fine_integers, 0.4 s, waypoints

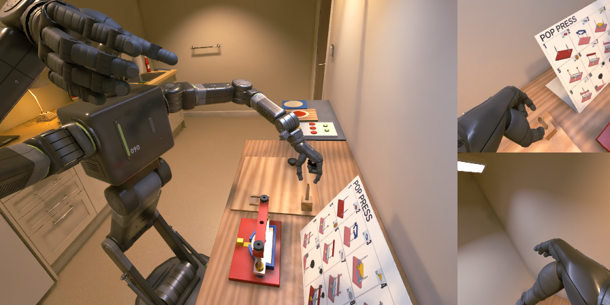R 492 -271 685, 85 35 -39, 45 -88 18, 96, tips 15 -12 123, 21 106 124, 4 106 125, -13 107 122, -28 104 102. L 550 293 151, 1 -28 -96, -100 -4 0, 23, tips 15 -20 124, 15 -73 126, 6 -44 74, -10 -40 66, -21 -39 60. Base. Camera 693 -460 716, -47 73 -50, 87 49 -10
49152,-27104,68513,-24282,-7413,-16688,9600,1495,-1204,12306,2111,10564,12424,395,10632,12533,-1254,10668,12163,-2815,10435,10223,55013,29347,15128,21102,-20321,2988,2289,1510,-2031,12449,1529,-7260,12556,636,-4380,7443,-974,-4014,6642,-2071,-3878,5955,0,0,0

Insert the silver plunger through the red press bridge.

49161,-27100,68516,-24272,-7397,-16689,9600,1492,-1200,12307,2113,10562,12425,393,10631,12533,-1256,10666,12164,-2816,10434,10224,55093,29221,12848,21093,-20344,2973,2311,1500,-2016,12448,1513,-7285,12557,562,-4380,7460,-980,-4023,6677,-2101,-3880,5929,1,-6,-1
